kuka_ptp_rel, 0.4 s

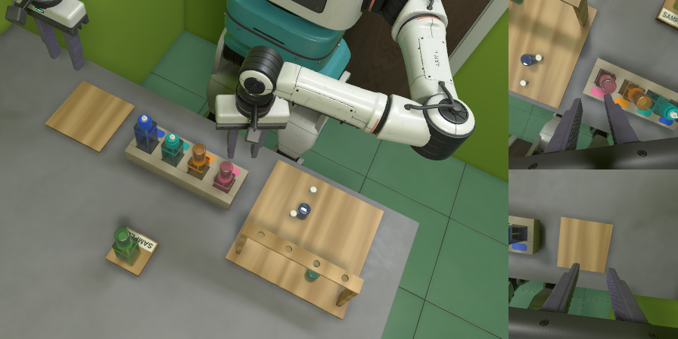R joints 92 64 -79 106 -86 101 -140, 433 -324 188, 0 0 -100, 6 -100 0, 47. L joints 95 31 -89 110 -85 91 -66, 403 91 155, 1 0 -100, 58 -82 1, 37. Torso joints 373. Base. Camera 869 256 1008, -46 -13 -88, -49 86 13

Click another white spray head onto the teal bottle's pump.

R: PTP_REL {A1 -0.04, A2 0.00, A3 -0.02, A4 0.04, A5 -0.04, A6 -0.05, A7 0.03}
L: PTP_REL {A1 -5.30, A2 17.00, A3 -2.55, A4 13.58, A5 -6.62, A6 -3.34, A7 -33.80}
L: GRIP(28.4)
